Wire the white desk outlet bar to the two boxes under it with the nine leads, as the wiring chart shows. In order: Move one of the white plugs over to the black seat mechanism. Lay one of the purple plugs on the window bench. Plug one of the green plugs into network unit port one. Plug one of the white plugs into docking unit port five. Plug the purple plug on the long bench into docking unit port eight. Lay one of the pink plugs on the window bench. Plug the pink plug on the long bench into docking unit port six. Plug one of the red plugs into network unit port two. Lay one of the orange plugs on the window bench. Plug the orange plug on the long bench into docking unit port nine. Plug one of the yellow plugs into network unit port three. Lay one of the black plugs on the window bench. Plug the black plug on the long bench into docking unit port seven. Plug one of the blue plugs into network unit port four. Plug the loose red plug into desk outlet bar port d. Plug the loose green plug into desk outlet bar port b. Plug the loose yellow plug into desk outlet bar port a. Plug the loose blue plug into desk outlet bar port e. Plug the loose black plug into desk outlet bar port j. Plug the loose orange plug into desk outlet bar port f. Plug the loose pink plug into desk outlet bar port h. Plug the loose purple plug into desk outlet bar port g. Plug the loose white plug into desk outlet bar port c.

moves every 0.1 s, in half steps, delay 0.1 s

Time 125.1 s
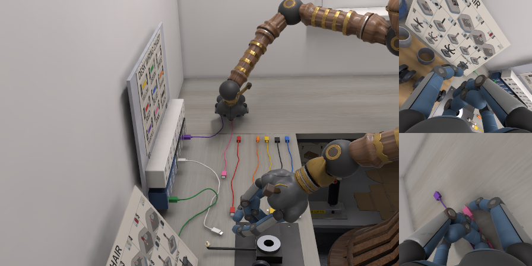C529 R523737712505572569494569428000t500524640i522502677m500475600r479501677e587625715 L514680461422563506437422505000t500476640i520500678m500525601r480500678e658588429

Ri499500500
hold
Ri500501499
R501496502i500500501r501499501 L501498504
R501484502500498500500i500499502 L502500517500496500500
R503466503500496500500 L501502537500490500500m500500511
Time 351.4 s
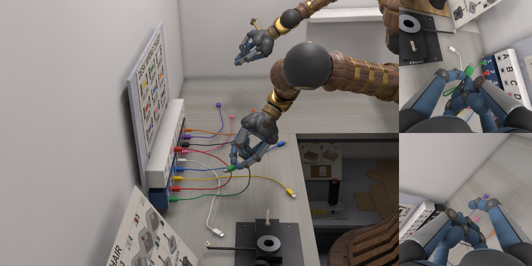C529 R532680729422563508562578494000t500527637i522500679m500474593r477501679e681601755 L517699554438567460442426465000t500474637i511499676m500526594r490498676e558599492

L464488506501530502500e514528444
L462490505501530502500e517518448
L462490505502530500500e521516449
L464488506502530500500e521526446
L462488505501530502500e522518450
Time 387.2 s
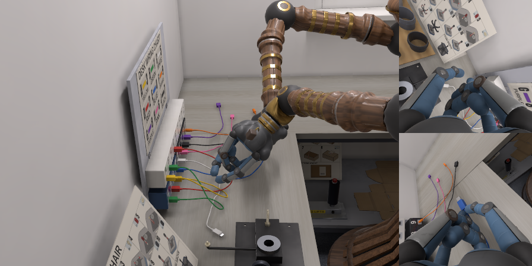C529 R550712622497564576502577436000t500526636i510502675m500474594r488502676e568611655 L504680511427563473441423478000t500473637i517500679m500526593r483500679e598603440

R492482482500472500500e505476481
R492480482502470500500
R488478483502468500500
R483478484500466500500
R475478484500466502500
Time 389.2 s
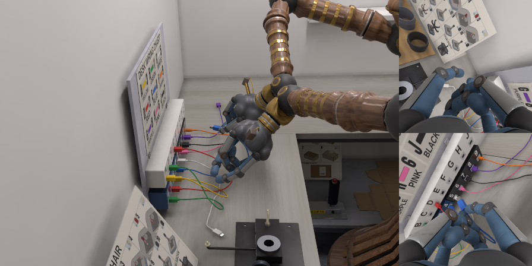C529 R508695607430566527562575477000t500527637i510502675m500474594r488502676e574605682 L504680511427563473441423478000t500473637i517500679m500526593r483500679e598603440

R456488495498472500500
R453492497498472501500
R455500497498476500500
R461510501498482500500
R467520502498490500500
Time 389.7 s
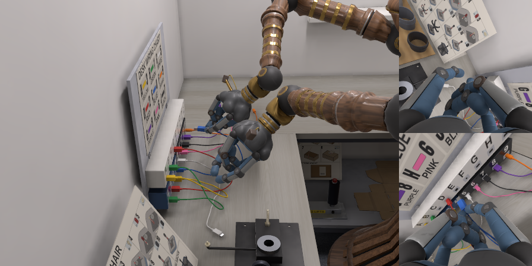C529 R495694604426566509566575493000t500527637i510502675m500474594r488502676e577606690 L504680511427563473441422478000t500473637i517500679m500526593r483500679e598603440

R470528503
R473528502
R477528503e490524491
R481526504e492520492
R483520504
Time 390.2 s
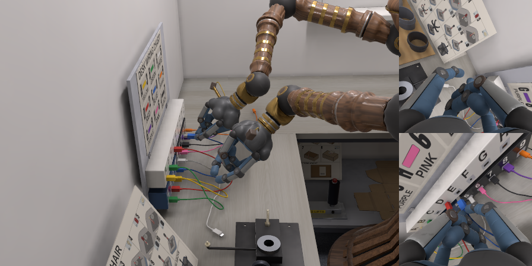C529 R487702605426567506567574495000t500527637i510502675m500474594r488502676e575612688 L504680511427563473441423478000t500473636i517500679m500526593r483500679e598603440

R489514503
R493508502
hold
hold
hold
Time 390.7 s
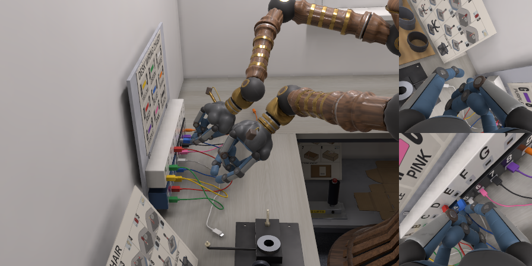C529 R484705605426567506566575494000t500526637i510502675m500474594r488502676e574614688 L504680511427563473441423478000t500473637i517500679m500526593r483500679e598603440

hold
hold
hold
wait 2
R495498503499496498500
R486496505499494496500
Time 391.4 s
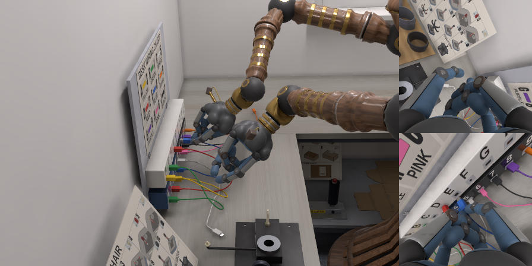C529 R483705605426567505567574495000t500526637i510502675m500474594r488502676e574614688 L504680511427563473441423478000t500473637i517500679m500526593r483500679e598603440

R480494505499496498500
R481494504498496500500
R489496503
R493494502500500500500
R495496503
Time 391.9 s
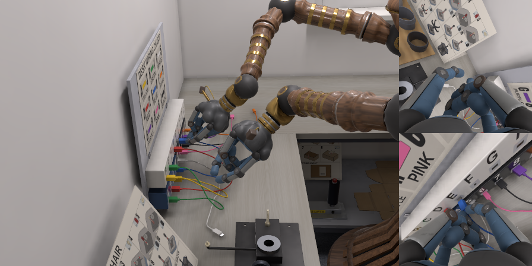C529 R479704606427569503569573496000t500527637i510504675m500474594r488503676e574614689 L504680511427563473441422478000t500473637i517500679m500526593r483500679e598603440

hold
hold
hold
hold
R495496503
R491494502
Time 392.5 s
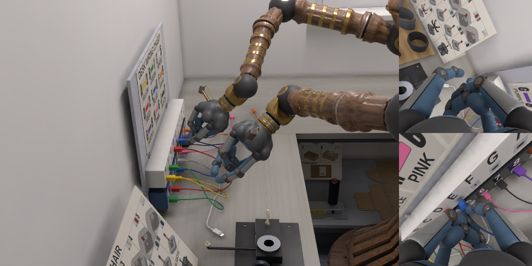C529 R479704606427569503569573496000t500527637i510504675m500474593r488504676e574614689 L504680511427563473441422478000t500473637i517500679m500526593r483500679e598603440

R485492503
R479492503
R474490504
R472490506
R473492508
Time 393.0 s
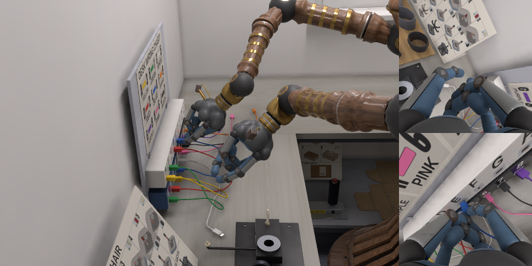C529 R476703605428569503569572496000t500527637i510511674m500474594r488510676e574614688 L504680511427563473441422478000t500473636i517500679m500526594r483500679e598603440

R476494506
R478496507
R482498506
R490502506e498500493
R499506504e498500493
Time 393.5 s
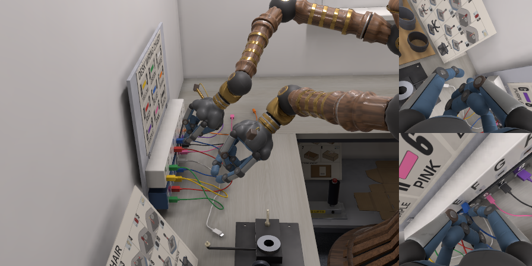C529 R475702606428569503569572496000t500526637i510512674m500474594r488512675e574613687 L504680511427563473441422478000t500473637i517500679m500526593r483500679e598603440

R507508504e498508500
R510508502
R505504503
R503500503
hold
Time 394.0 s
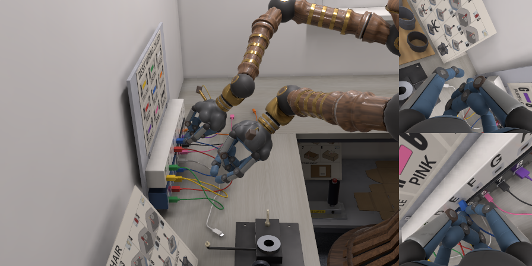C529 R477704606427569503569573496000t500527637i510504675m500474594r488504676e574614688 L504680511427563473441423478000t500473637i517500679m500526594r483500679e598603440

Ri480500485
Ri502500498r497499498
Ri511500500r489500500
hold
Ri513500502r489500500
Ri504498503r498498502
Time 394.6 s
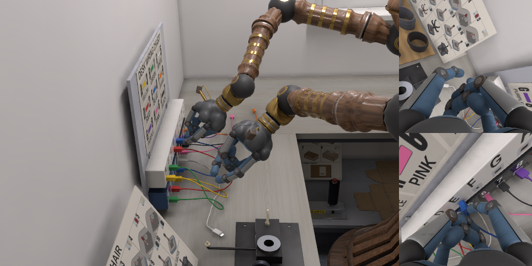C529 R477704606427569503568573496000t500527637i518504674m500474594r479504675e574614688 L504680511427563473441423478000t500473637i517500679m500526593r483500679e598603440

Ri498497503r504498502
Ri494497501r508497501
Ri496498502r505498502
hold
hold
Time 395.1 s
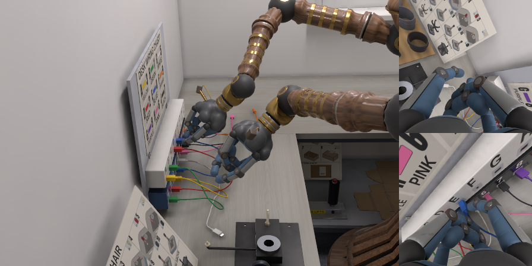C529 R477704606427568503568573496000t500527636i518501678m500474593r482501678e574614688 L504680511427563473441423478000t500473637i517500679m500526593r483500679e598603440

Rr501499501
Rr502499501
hold
R501500502r503499500
R502504500501506496500r502499498
R505508497500510490500r502499497
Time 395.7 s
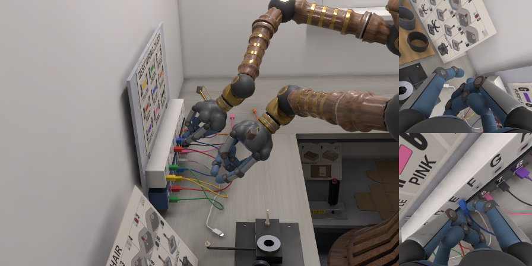C529 R477705606428569504569572495000t500527637i518501679m500474593r483499680e574614687 L504680511427563473441422478000t500473636i517500679m500526594r483500679e598603440

Rr499501497
Rr499501498
Rr498501501
hold
Ri488499497r513500497
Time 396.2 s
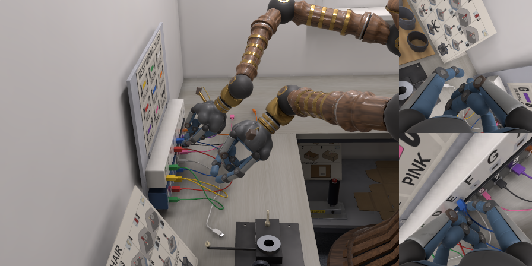C529 R477706605431572506571570493000t500527637i517501679m500474593r483500678e573614685 L504680511427563473441422478000t500473637i517500679m500526593r483500679e598603440

Ri478499486r522500486
Ri478500486r522500486
Ri478499485r521499485
Ri479498485r521498485
R501498502i479497485
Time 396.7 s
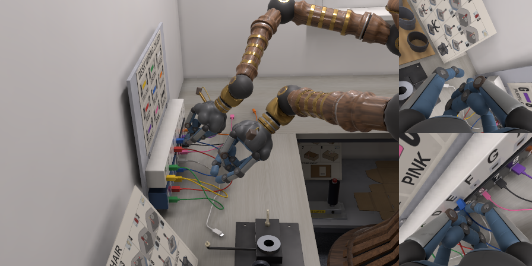C529 R478706605431572506572570494000t500527637i511501676m500474594r490500675e573614685 L504680511427563473441423478000t500473637i517500679m500526593r483500679e598603440

hold
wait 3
R497496503500500502500
R493494504499498504500
R485492504
R480492505
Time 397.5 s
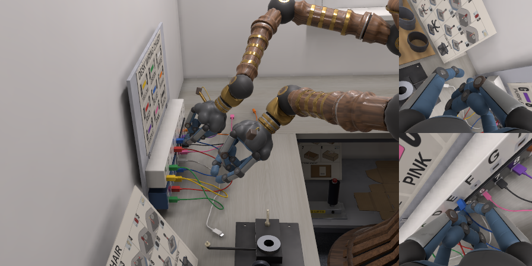C529 R477705605430571505571570494000t500527636i511504676m500474594r490503675e573615686 L504680511427563473441422478000t500473636i517500679m500526594r483500679e598603440

R478494505501500502500
R480494505
R482496506
R484498506
R495502505
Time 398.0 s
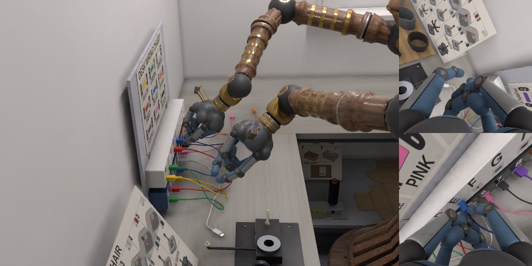C529 R476705605430571506571570495000t500527637i512508676m500474593r490507675e573615685 L504680511427563473441422478000t500473637i517500679m500526593r483500679e598603440

R505506505
R505506505
hold
hold
hold
Ri511500500r489500500
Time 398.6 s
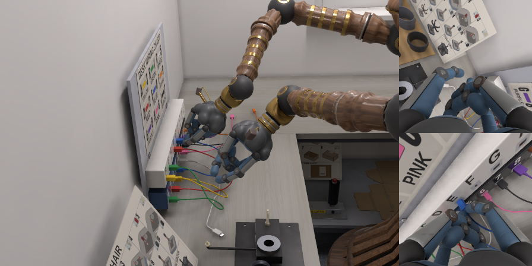C529 R477706605429571505570571495000t500527637i511502676m500474593r490501675e573615686 L504680511427563473441422478000t500473637i517500679m500526593r483500679e598603440

Rr489500501
Rr489500500
Ri509500500r488500501
Ri500499501r497499502
Ri496498502r503499502
